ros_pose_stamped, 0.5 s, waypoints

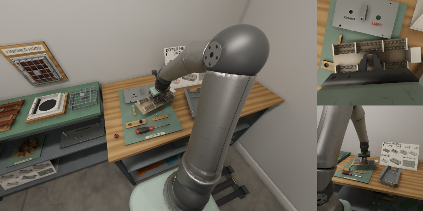R 526 -60 103, 35 9 -93, 24 -97 0, 15. Camera 7 122 641, 63 -24 -74, -35 -94 0
pose: {position: {x: 0.5261, y: -0.0600, z: 0.1029}, orientation: {x: -0.976, y: -0.118, z: -0.180, w: 0.024}}
gripper: {position: 0.0153}

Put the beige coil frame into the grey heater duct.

pose: {position: {x: 0.4892, y: -0.2088, z: 0.1280}, orientation: {x: -0.900, y: -0.394, z: -0.171, w: 0.075}}
gripper: {position: 0.0083}
